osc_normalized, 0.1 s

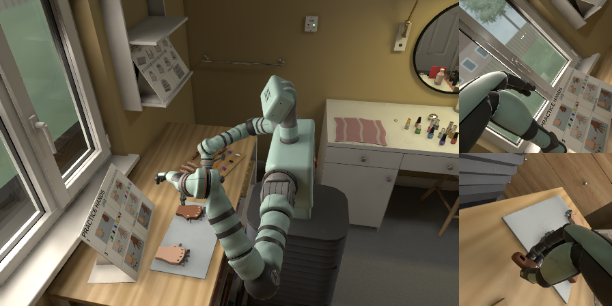R 395 -118 837, 0 0 -100, -21 98 0, 11, tips 13 27 104, 18 49 106, 3 51 105. L 355 364 1250, 38 -18 -91, -82 38 -42, 81, tips 13 10 103, 18 -89 104, 3 -90 105. Base. Camera -9 1071 1930, 20 -79 -58, -97 -23 -3

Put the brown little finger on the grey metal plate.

[0.002, 0.000, -0.001, 0.000, 0.000, 0.000, 1.00, 0.000, 0.000, 0.000, 0.000, 0.000, 0.000, 0.000, 0.000, 0.000, 0.003, -0.001, -0.001, 0.000, 0.000, 0.000, -1.00, 0.000, 0.000, 0.000, 0.000, 0.000, 0.000, 0.000, 0.000, 0.000, -0.009, 0.000, 0.010]
